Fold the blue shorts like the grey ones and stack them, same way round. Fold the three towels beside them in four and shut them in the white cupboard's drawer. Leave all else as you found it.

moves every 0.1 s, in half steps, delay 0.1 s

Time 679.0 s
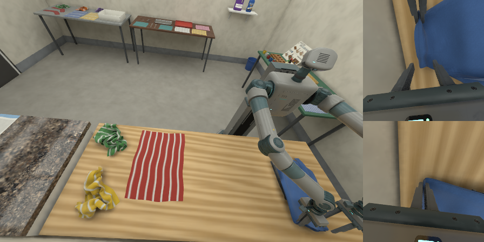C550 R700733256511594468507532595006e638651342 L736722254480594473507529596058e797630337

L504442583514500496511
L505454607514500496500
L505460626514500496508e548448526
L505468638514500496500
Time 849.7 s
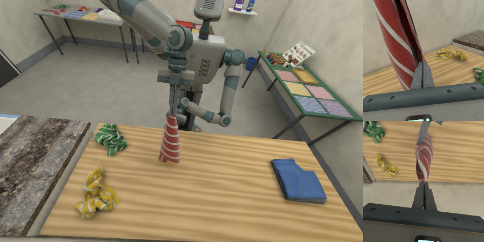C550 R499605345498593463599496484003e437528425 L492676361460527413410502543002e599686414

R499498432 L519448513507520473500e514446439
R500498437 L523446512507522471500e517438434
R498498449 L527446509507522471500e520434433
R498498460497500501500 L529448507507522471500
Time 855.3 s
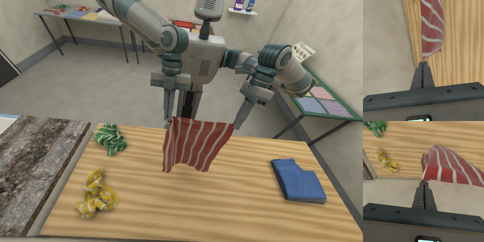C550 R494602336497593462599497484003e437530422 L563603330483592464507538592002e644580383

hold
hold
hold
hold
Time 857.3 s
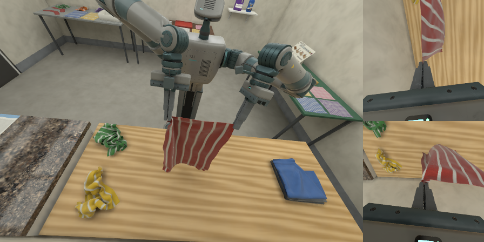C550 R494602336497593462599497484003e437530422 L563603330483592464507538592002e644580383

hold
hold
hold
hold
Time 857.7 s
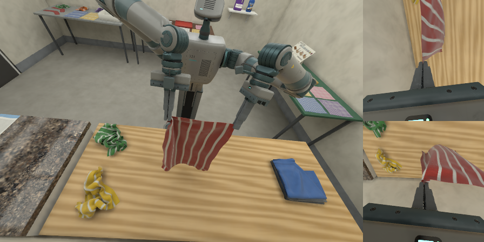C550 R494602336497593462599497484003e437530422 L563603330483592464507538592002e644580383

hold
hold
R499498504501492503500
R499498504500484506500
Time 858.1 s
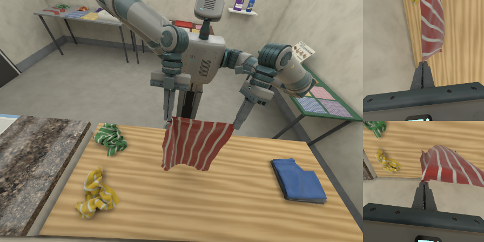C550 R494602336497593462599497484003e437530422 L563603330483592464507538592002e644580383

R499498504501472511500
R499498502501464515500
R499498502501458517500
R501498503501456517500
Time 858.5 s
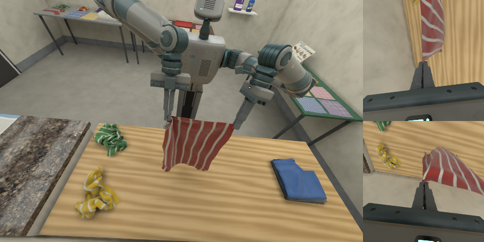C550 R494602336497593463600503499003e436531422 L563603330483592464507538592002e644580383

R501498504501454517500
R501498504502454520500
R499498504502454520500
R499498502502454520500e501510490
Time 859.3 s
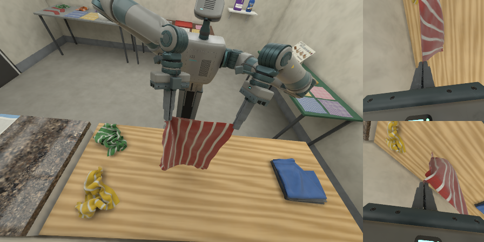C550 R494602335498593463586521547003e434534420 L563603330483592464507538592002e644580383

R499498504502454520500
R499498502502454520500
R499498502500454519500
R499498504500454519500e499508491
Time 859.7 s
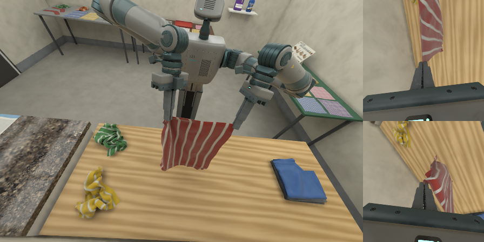C550 R495602336497593463569529567003e433536419 L563603330482592464507538592002e644580383

R496500505500454519500 L501498503501500498500
R496500505502454520500
R497500503502454520500
R495498503502454520500
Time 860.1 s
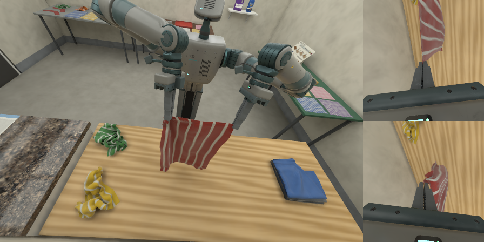C550 R495602336498593463547534582003e433537418 L562603330482592464507538592002e644580383

R496498501502454520500
R495498503500454521500 L506498502
R495498503500454521500e502508494
R494498504500456519500
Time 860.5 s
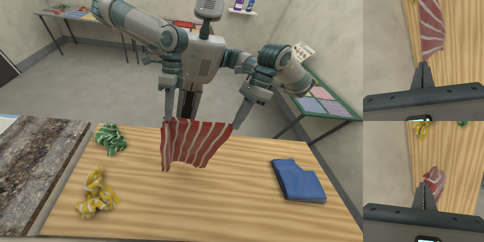C550 R495602335498593463521537591003e432539417 L562603330482592464508538592002e644580383

R494498504501468515500
hold
hold
R492500504501498504500
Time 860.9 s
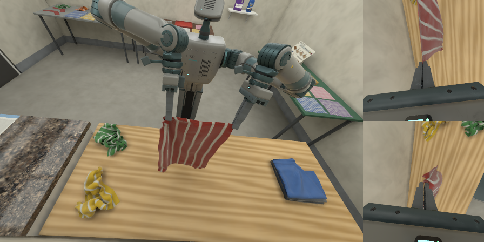C550 R495602336499593463503537593003e432539417 L562603330482592464508538592002e644580383

hold
hold
hold
R491500503501500504500
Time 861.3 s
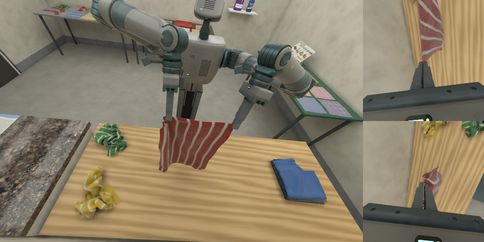C550 R495602336499593463502537593003e432539417 L562603330482592464508538592002e644580383

R489500503501488511500
R489500503501474517500
R489500503501464521500
R489500503501458521500
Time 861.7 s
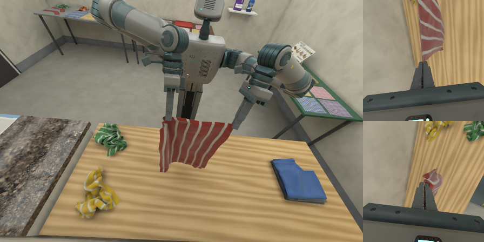C550 R495602336498593463493537593003e432540417 L562603330482592464508538592002e644580383

R489500503501456521500
R489500503501454521500
R489500503503454524500e504504493
R488500505503454524500
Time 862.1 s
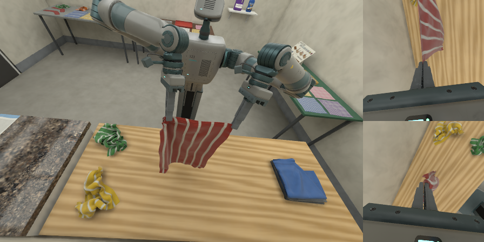C550 R495602336498593462467535588003e431541416 L561603330481592464508538592002e644580383

R486500504503454524500
R486500504503454524500
R484500503503454524500
R484500503503456524500
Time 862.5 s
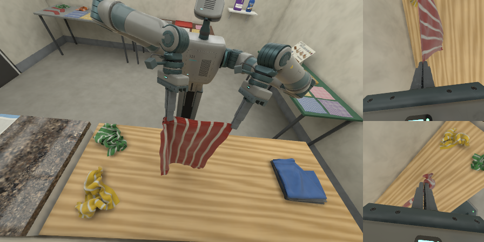C550 R496602336498593463443530576003e431542416 L561603331481591464508538592002e643580383

R484500503503456524500
R484500503500454525500
R482500503500454525500
R482500505502454526500e501504496
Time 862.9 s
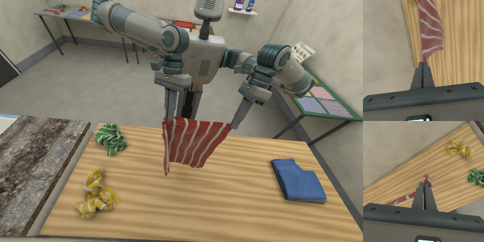C550 R496602335499593463425524562004e431543415 L561603331481591465508538592002e643580383

R480502504502454526500e504504495
R480502504502454526500e504504495
R480502504502454526500
R480502504502456526500 L521498499499496496500
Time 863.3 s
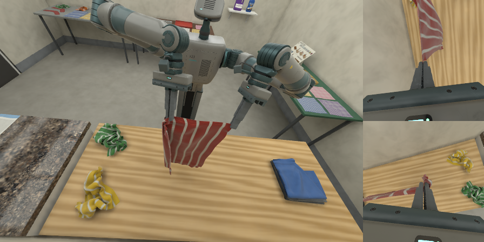C550 R496602336499593462409515538004e430544415 L560603331480591465508538592002e643580383

R478502503502458526500
R478502503503462524500
R476500503501470521500
R476500503503478518500
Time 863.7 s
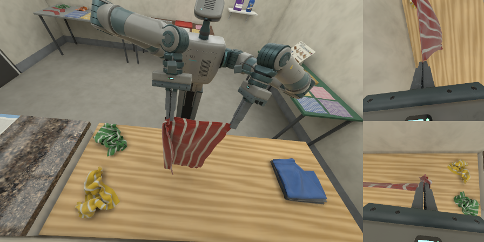C550 R497602336500593462401506516004e430545414 L560603331479591465508538592002e643581383

R476500503501488515500
hold
hold
hold
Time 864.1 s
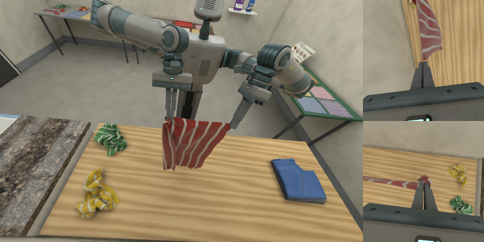C550 R497602335500593462400503507004e430545414 L560603331479591465508538592002e643581383

hold
hold
hold
hold
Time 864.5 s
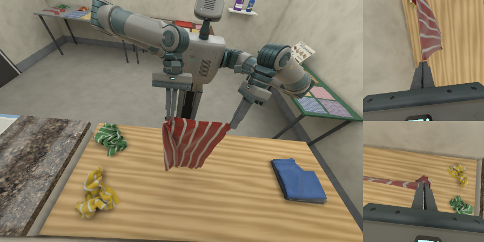C550 R497602335500593462400503507004e430545414 L560603331479591465508538592002e643581383

hold
hold
hold
hold
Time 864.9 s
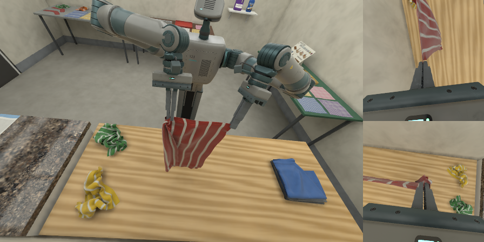C550 R497602335500593462400503507004e430545414 L560603331479591465508538592002e643581383

hold
hold
hold
hold
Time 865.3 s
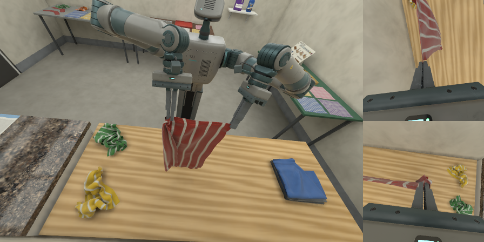C550 R497602335500593462400503507004e430545414 L560603331479591465508538592002e643581383

hold
hold
hold
hold
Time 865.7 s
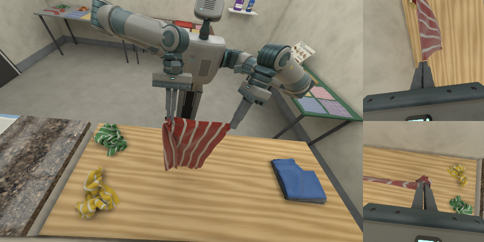C550 R497602335500593462400503507004e430545414 L560603331479591465508538592002e644581383

hold
hold
hold
hold
hold
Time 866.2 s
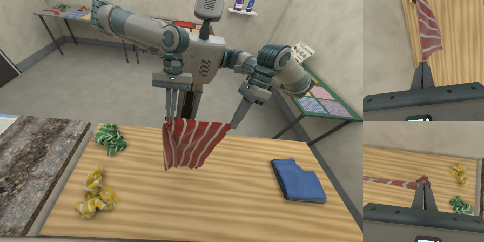C550 R497602335500593462400503507004e430545414 L560603331479591465508538592002e644581383

hold
hold
hold
hold
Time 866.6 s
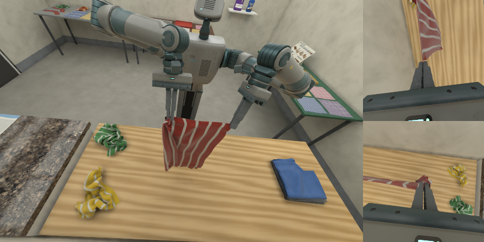C550 R497602335500593462400503507004e430545414 L560603331479591465508538592002e644581383

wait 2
R480502504502510507500
R484502503501518503500
R487502502501530498500
R487502502500538494500
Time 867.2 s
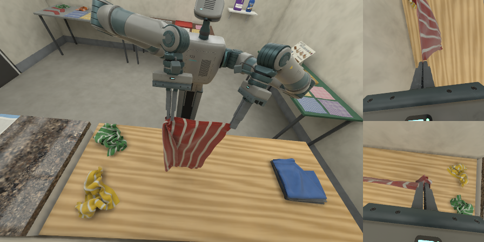C550 R497602336499593462401503510004e430545413 L560603331479591465508538592002e644581383

R485502501501544492500e513488498
R484502503499548491500
R484500503499548489500
R486500504499550489500
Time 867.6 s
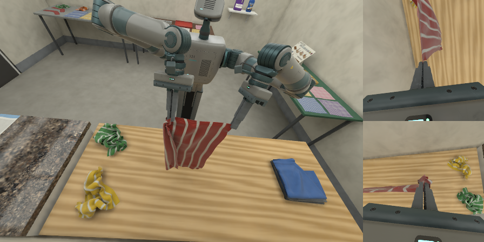C550 R498602335498593462405511530004e431544413 L561603331480591465508538592002e644580383

R486500504499548489500
R488502505499550489500
R489502503500548487500
R491500503498548487500
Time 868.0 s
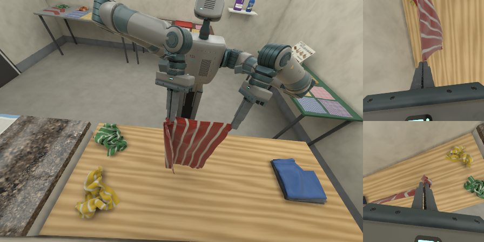C550 R498603335497593462417519553004e433543414 L561603330481591465508538592002e644580383

R491500503498548487500
R491500503498548487500e513490500
R491500503498550487500
R492498504499550485500
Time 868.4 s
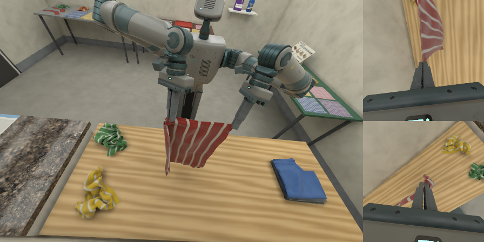C550 R498603335496593463435526572004e433542414 L562603330481592464508538592002e644580383

R492498504499548485500
R492500504499548485500
R492500504499548485500
R495500503499548485500
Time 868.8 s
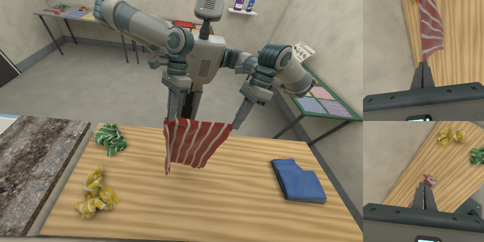C550 R497603335495593463458532585004e434540414 L562603330482592464508538592002e644580383

R495498503497548484500
R497498503497548484500
R497498503497548482500e510492501
R497498503497548482500
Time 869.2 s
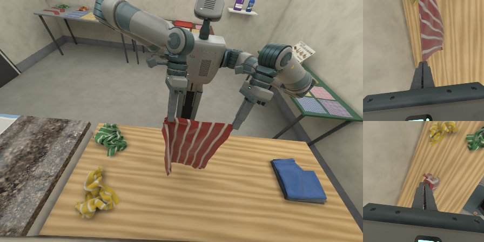C550 R497603335494593463484535592004e435539415 L562603330482592464508538592002e644580383

R497498503497548482500
R497496503497548482500
R497498503495548482500
R497498503495550482500
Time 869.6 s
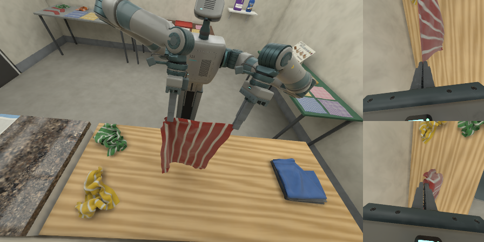C550 R497603335494593464508537593003e436538416 L563603330482592464508538592002e644580383

R497498503495550482500
R497498503497548482500
R499498504497546482500
R499498502497546482500e510492501
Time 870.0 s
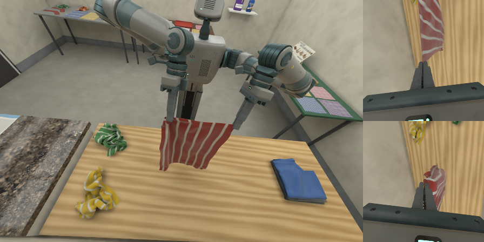C550 R497603335494593463538536585003e436537416 L563603330483592464507538592002e644580383

R499496502497546482500
R499496504497544484500
R499498504497532489500
R499498504498520493500
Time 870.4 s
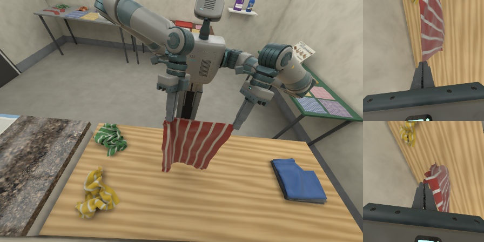C550 R496603335493593464561532572003e437535417 L563603330483592464507538592002e644580383

hold
hold
hold
hold
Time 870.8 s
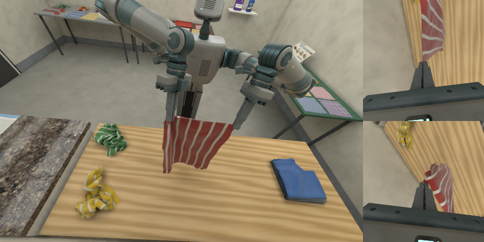C550 R496603335493593464568531566003e437535417 L563603330483592464507538592002e644580383

hold
hold
R508496502497512491500
R514494502495524482500
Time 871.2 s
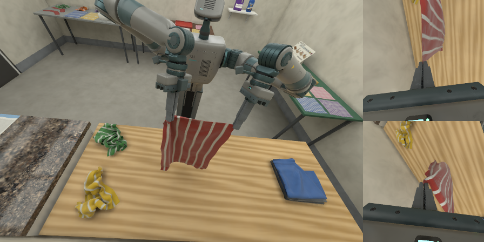C550 R496603335493593464568531566003e437535417 L563603330483592464507538592002e644580383

R513494504495536475500
R509496505497542476500
R503496503499544479500
R499498502500546481500
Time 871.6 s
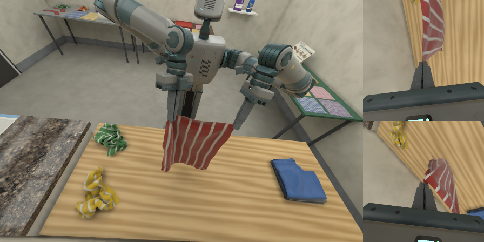C550 R498602335497593462581524554003e437534418 L563603330483592464507538592002e644580383

R499498502499546483500
R499498504497546482500e512490502
R501498504498546480500
R499498504498546480500
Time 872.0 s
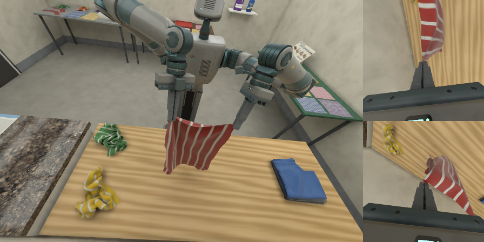C550 R498602335497593463594516532003e437533419 L563603330483592464507538592002e644580383

R499498504500546481500
R499498504499546483500
R499498502499546483500
R499498502497546482500
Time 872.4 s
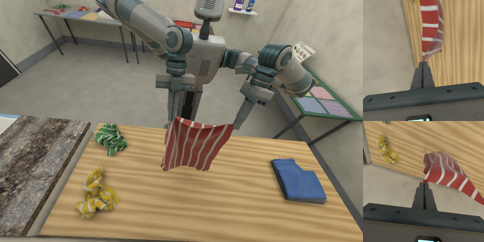C550 R498602335497593463599507510003e438532420 L563603330483592464507538592002e644580383

R499498504498546480500
R499498504498546480500e510490503
R499498504498546480500
R497498503497546482500
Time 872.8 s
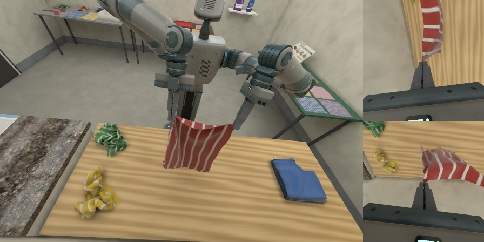C550 R498602335497593463598495482003e439530421 L563603330483592464507538592002e644580383

R499498504499546483500
R499498504500546481500
R499498504500546481500
R497498503498546480500
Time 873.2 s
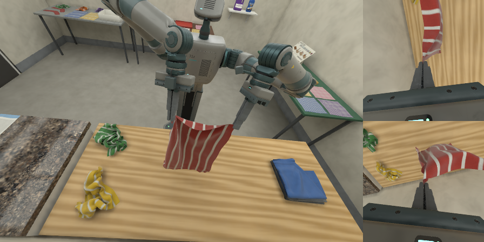C550 R498602336497593463590486458003e441528422 L563603330483592464507538592002e644580383

R497496503497546482500
R499498504497546482500e504502495
R499498504500546481500e497512491
R499498504500546481500
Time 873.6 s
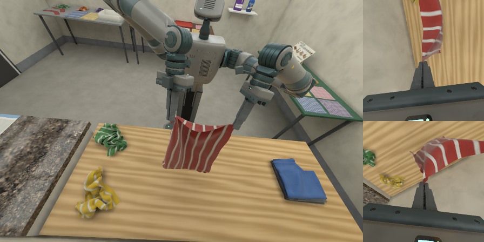C550 R497602335497593462574477437003e441527423 L563603330483592464507538592002e644580383

R497498501500546481500
R497498501497546482500
R499498504497546482500
R499498504497544482500e498506493
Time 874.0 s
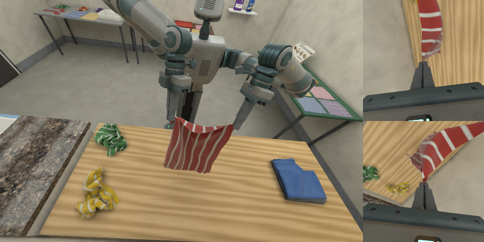C550 R497602335497593463553470421003e441527423 L563603330483592464507538592002e644580383

R499498504499542483500e490518486
R497498503499538485500
R497498501500530487500
R497498501499522489500
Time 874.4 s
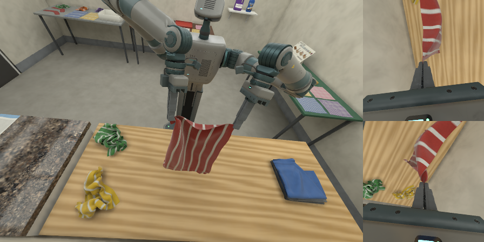C550 R497602336497593463530465411003e440528422 L563603330483592464507538592002e644580383

R499498504500514494500
hold
hold
hold
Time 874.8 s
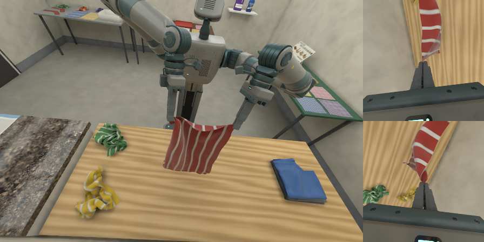C550 R497603335497593463520464409003e440528422 L563603330483592464507538592002e644580383

hold
hold
hold
hold
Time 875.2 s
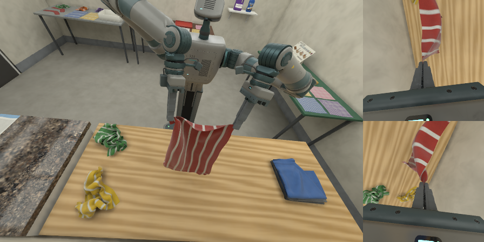C550 R497602335497593463519464409003e440528422 L563603330483592464507538592002e644580383

hold
hold
hold
hold
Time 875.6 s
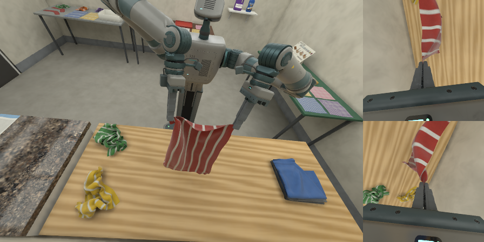C550 R497602336497593463519464409003e440528422 L563603330483592464507538592002e644580383

hold
hold
hold
hold
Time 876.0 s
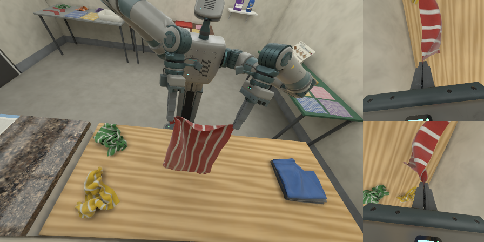C550 R497602335497593463519464409003e440528422 L563603330483592464507538592002e644580383

hold
R499498504499506496500
R497498503499512489500
R495496503499520483500
R495496503501526477500
R492496504502530473500
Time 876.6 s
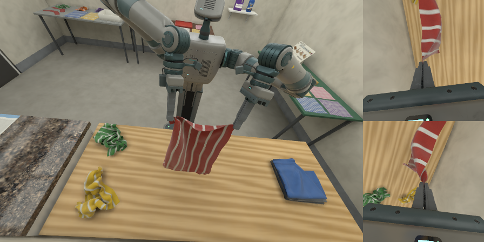C550 R496602335499593463513463408003e439528423 L563603330483592464507538592002e644580383

R492498504502532473500
R492498504501534471500
R494498504501534471500
R494498504500530473500
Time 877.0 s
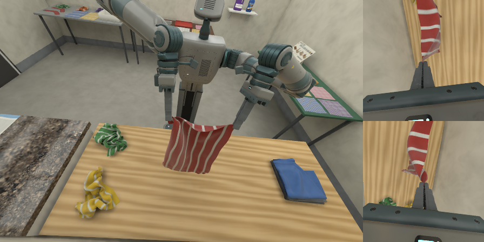C550 R495602336506593463492464407003e435530424 L563603330483592464507538592002e644580383

R492496504501528477500
R495498503502522482500
R497498503501516485500
R499498502501510492500
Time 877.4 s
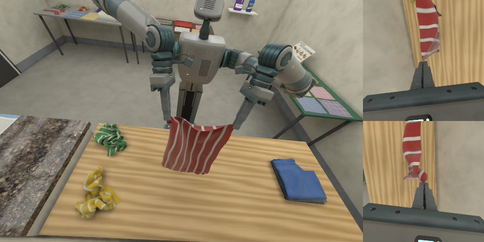C550 R494602336513592462473467410003e431531426 L563603330483592464507538592002e644580383

hold
hold
hold
R501498504
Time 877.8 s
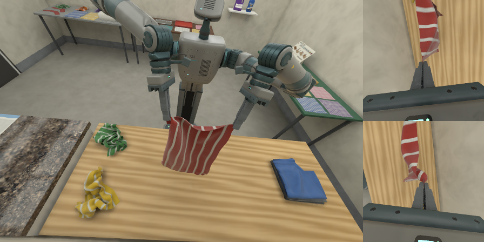C550 R494602336514591462468468411003e430531427 L563603330483592464507538592002e644580383

hold
hold
hold
hold
